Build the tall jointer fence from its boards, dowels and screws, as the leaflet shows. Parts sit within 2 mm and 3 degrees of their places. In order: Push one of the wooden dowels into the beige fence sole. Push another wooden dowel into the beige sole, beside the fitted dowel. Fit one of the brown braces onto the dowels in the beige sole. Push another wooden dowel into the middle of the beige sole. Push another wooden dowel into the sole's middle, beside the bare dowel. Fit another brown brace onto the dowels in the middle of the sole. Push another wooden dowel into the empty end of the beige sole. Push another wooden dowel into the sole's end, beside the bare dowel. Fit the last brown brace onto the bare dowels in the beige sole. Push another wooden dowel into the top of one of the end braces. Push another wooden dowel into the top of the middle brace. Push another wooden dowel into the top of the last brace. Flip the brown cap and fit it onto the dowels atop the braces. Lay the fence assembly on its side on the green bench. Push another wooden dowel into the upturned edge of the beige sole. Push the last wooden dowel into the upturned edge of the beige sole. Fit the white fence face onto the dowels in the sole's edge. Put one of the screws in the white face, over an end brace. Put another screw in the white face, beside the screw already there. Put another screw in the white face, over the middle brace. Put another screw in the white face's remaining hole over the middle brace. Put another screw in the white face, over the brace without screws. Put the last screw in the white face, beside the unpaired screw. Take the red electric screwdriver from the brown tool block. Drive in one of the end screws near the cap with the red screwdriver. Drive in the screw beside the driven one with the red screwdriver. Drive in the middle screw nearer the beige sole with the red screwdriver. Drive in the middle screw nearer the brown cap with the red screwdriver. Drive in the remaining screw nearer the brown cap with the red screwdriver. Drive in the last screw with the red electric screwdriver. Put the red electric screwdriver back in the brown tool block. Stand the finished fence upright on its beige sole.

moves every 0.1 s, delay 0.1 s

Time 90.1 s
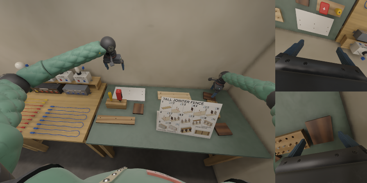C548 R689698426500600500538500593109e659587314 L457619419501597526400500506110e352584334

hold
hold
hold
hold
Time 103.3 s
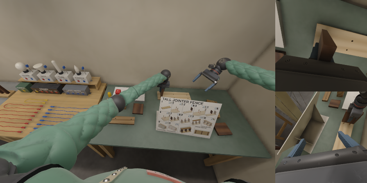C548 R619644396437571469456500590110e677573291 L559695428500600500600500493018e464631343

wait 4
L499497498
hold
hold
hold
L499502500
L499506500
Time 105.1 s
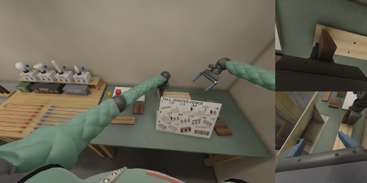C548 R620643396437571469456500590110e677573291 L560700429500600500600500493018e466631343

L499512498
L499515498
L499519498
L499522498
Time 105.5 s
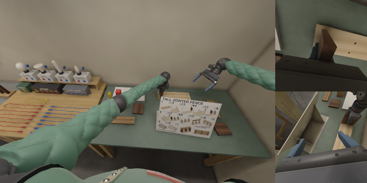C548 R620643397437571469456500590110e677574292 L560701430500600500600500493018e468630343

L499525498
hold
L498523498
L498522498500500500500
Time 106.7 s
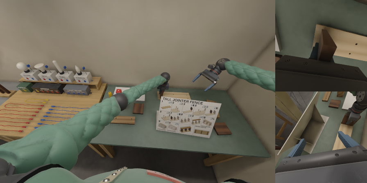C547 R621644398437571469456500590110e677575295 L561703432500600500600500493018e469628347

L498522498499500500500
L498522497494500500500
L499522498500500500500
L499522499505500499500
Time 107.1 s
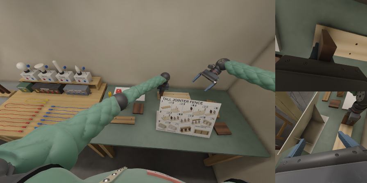C547 R621644398437571469456500590110e677575295 L561703431500600500600500493018e469628347

L498522498499500500500
L498522497494500501500
L499522498500500500500
L499522499505500499500
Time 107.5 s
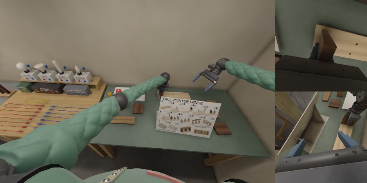C547 R621644398437571469456500590110e677574295 L561703431500600500600500493018e469628347

L498522498499500500500
L498522497494500500500
L498522498500500500500
L499522499505500500500
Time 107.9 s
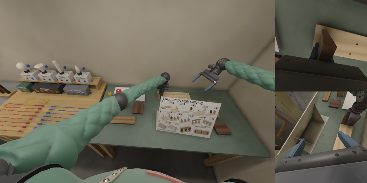C547 R620644398437571469456500590110e677574295 L561703431500600500600500493018e469627347

L498522498499500500500
L498522497494500500500
L498522498500500500500
L498522499505500500500
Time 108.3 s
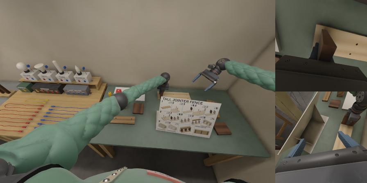C547 R620644398437571469456500590110e677574295 L561703431500600500600500493018e469627347

L498522498499500500500
L498522497494500500500
L498522497500500500500
L498522499505500500500
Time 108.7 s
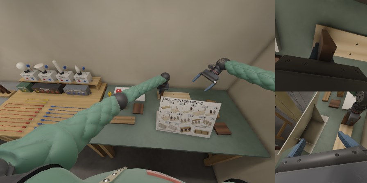C547 R620644398437571469456500590110e677574295 L561703432500600500600500493018e469627347

L497522498499500500500
L497522496494500500500
L498523496496500500500
L498523497499500500500
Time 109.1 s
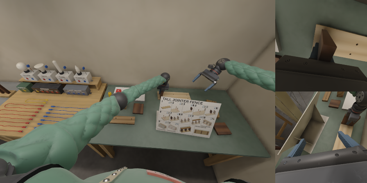C547 R620644398437571469456500590110e677574295 L561703431500600500600500493018e469627347

L498523497500500500500
hold
hold
L498523497500500500527
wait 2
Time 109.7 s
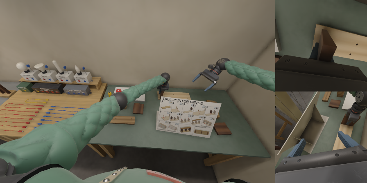C547 R620644398437571469456500590110e677574295 L561703431500600500600500493018e469627347

hold
hold
hold
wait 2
R506506498501500497491 L497513497
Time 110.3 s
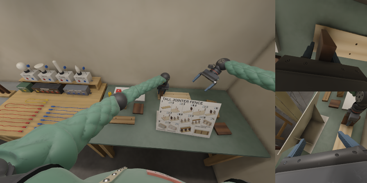C547 R620644398437571469456500590110e677574294 L561703431501600500600499493045e468627347

R514514497503500494471 L497501497
R524523494505500490500 L497482497e502497502
R530529490507500487470 L498460498e499491506
R538535487509500483500 L498438497e496484511
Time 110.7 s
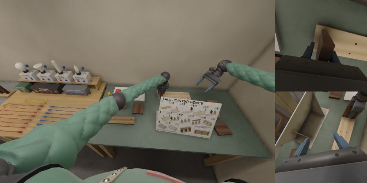C548 R629653394446580473456500590060e678573286 L560697428500600500600500493045e463627345

R545542485510500480463 L492433497
R548545486511500478500 L472453498
R550548488511500478490e502505494 L451477503
R551549491510500478500e500506497 L443495505
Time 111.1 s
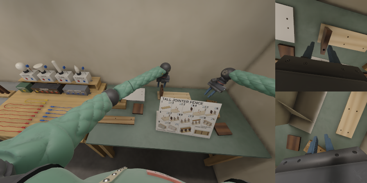C548 R649672390472595487456500590022e682573280 L549676430500600501600500493045e448625350

R549548492510500479500e499509499 L450500504
R542545492509500482500 L462500502
R533540492507500486500 L474500500
R519532495504501492500 L487499499
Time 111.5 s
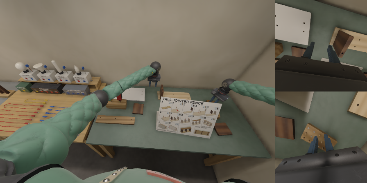C548 R666689387495600497456500590022e684574275 L535677430500600500600500493045e437626349

R507524497
R500512499501500499500 L498499499
hold
hold
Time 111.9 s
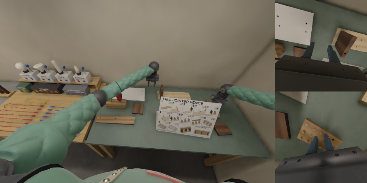C548 R669698386500600500456500590022e683578276 L532677431500600500600500493045e434627349

hold
hold
hold
hold
R499499499 L499500499
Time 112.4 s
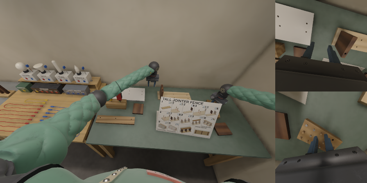C548 R669698386500600500456500590022e683578276 L532677431500600500600500493045e434627349

L499500499
hold
hold
R506500502
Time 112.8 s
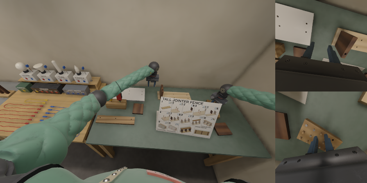C548 R669698386500600500456500590022e683578276 L532677431500600500600500493045e434627349

R513503505
R517505508
R518506508
R515507506
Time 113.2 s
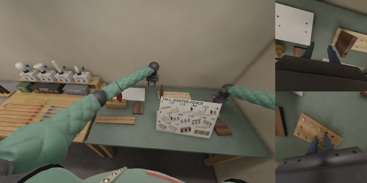C548 R676701390500600500456500590022e681580279 L532677431500600500600500493045e434627349

R510508503e490509518
R503508501
R500507500
R499505499
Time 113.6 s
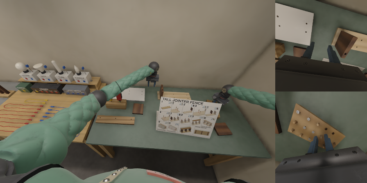C548 R679705391500600500456500590022e680582281 L532677431500600500600500493045e434627349

hold
hold
R499498499500500500478
hold
hold
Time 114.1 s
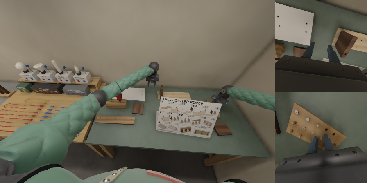C548 R679706391500600500456500590022e680582282 L532677431500600500600500493045e434627349

hold
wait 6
R500497498
hold
R499497499
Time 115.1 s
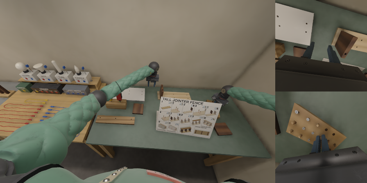C548 R679706391500600500456500590006e680582282 L532677431500600500600500493045e434627349

hold
hold
hold
hold
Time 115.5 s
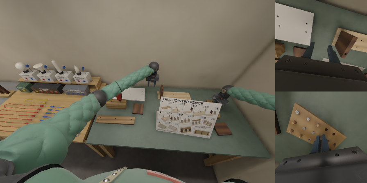C548 R679705391500600500456500590006e680582282 L532677431500600500600500493045e434627349

hold
R499496499
R499489499
R499482499
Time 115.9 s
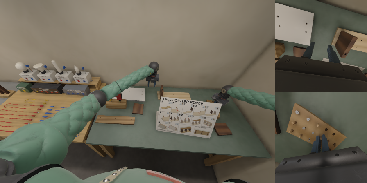C548 R679705391500600500456500590006e680582282 L532677431500600500600500493045e434627349

R499477498
R497477499
R489481502
R479487506
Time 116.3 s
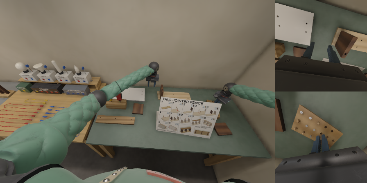C548 R678698391500600500456500590006e682579279 L532677431500600500600500493045e434627349

R463493512
R451497516e485508530
R440498519e482508534
R435498521e479511536
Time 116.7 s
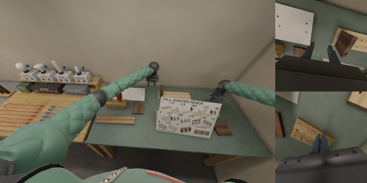C548 R665695396500600500456500590006e680579284 L532677431500600500600500493045e434627349

R432498522e476513538
R432498522e473514541
R433498522e471514541
R432498522e468515542
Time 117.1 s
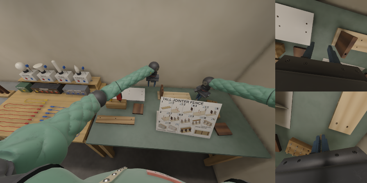C548 R634695406500600500456500590006e670582299 L533677430500600500600500493045e434627349

R431498522e465515543
R434499522e463514542
R441500519
R450501516
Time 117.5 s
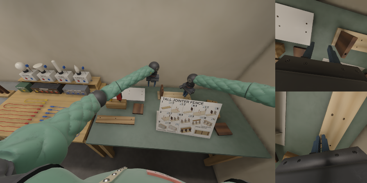C548 R610695414500600500456500590006e661585311 L533677430500600500600500493045e435627348

R467508509
R481514504
R494511501
hold
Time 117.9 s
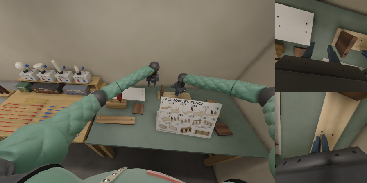C548 R595699419500600500456500590006e653590319 L533677430500600500600500493045e435627348

hold
hold
hold
hold
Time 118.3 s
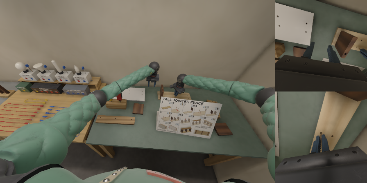C548 R595700419500600500456500590006e652590319 L533677430500600500600500493045e435627348

hold
hold
R500504499500500499500
R501509499
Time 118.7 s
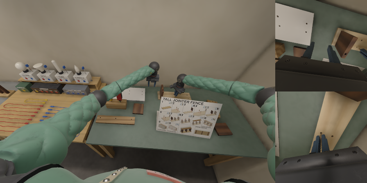C548 R595701420500600500456500590006e652591319 L533677430500600500600500493045e435627348

R500510499
R500508499501500500500
R499507499
R499506499e489507508
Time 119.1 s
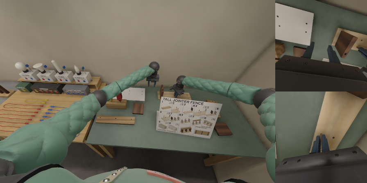C548 R595705419500600500456500590006e651592319 L533677430500600500600500493045e435627348

R498503499
hold
hold
R499503499
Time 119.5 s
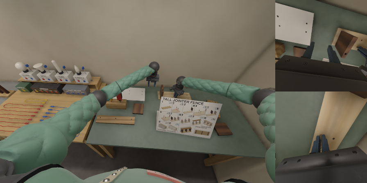C548 R595706420500600501456500590006e651593320 L533677430500600500600500493045e435627349

R499505499500500500510
R499505499500500500507
hold
hold
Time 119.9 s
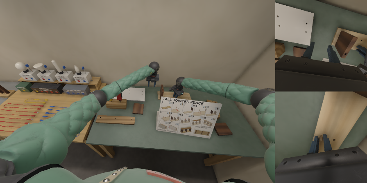C548 R595708420500600500456500590014e650594320 L533677430500600500600500493045e435627348

R500496498
R500491498
R499486498
R499485499
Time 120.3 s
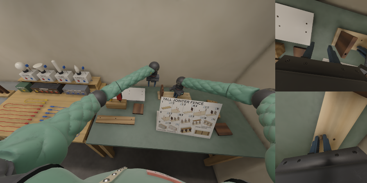C548 R595706419500600500456500590013e650593319 L533677430500600500600500493045e435627348

R499487499
R499492499
hold
hold
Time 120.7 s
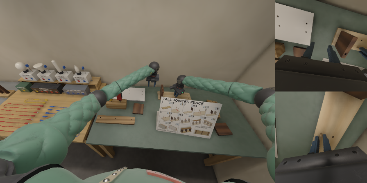C548 R595703419500600500456500590013e652591319 L533677430500600500600500493045e435627348

R499498499500500500487
hold
hold
hold
R499500499
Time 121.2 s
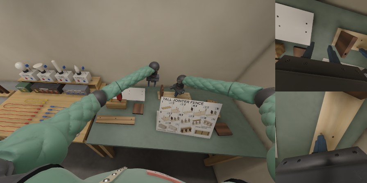C548 R595703419500600500456500590000e652591319 L533677430500600500600500493045e435627348

R499504499
R499508499
R499509499
R499511499
